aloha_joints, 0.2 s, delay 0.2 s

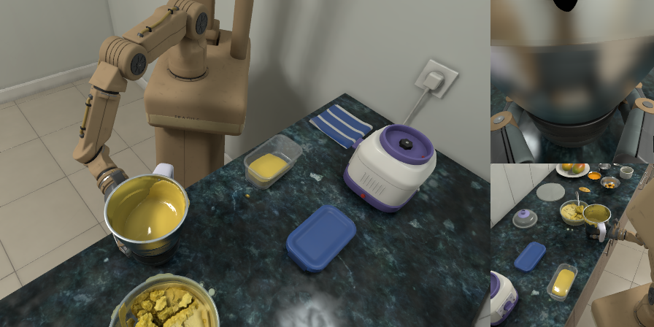R joints 25 84 62 -56 -84 148, 555 5 50, 68 71 -18, 72 -70 -1, 94, tips 0 -56 122, 10 53 123, -10 52 123. Torso joints 528. Camera 848 130 614, -66 7 -75, -3 99 13
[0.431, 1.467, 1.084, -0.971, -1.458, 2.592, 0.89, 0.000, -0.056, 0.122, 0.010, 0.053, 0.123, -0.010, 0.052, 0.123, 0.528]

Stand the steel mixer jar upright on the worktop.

[0.434, 1.547, 0.980, -0.976, -1.449, 2.612, 0.75, 0.000, -0.018, 0.121, 0.010, 0.024, 0.125, -0.010, 0.022, 0.124, 0.528]
